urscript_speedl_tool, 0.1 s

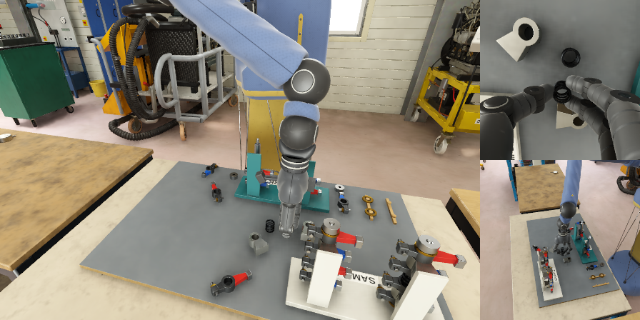R 118 474 467, 0 100 -1, 28 1 96, 13, tips 0 -18 176, 15 17 178, -15 17 179. Base. Camera 525, -1 51 86, 100 1 0

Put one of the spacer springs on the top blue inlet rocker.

speedl(in_tool([-0.006, 0.039, -0.216, 0.00, -0.01, 0.38]), a=5)
rq_move(255)
set_thumb([0.000, 0.000, 0.000])
set_index([0.000, 0.000, 0.000])
set_middle([0.000, 0.000, 0.000])
set_base([0.000, 0.000, 0.00])
